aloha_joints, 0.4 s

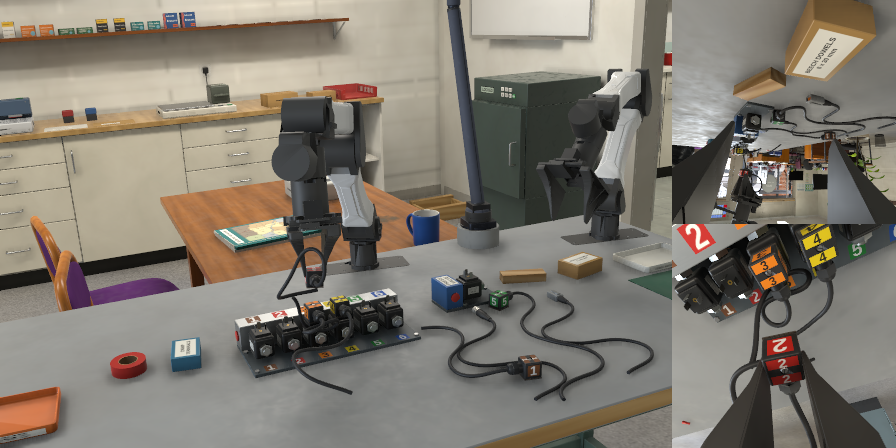R joints -23 41 39 86 85 -19, 467 -472 159, 25 -2 -97, 6 100 0, 27. L joints 47 -41 142 34 84 -14, 218 119 114, 41 -59 -70, 87 48 10, 75. Camera 1514 -615 551, -94 17 -29, 19 98 -6
[0.826, -0.724, 2.481, 0.595, 1.472, -0.242, 1.00, -0.398, 0.718, 0.674, 1.508, 1.492, -0.326, 0.36]

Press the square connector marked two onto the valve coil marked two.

[0.826, -0.724, 2.481, 0.595, 1.472, -0.242, 1.00, -0.485, 0.813, 0.679, 1.537, 1.454, -0.635, 0.23]
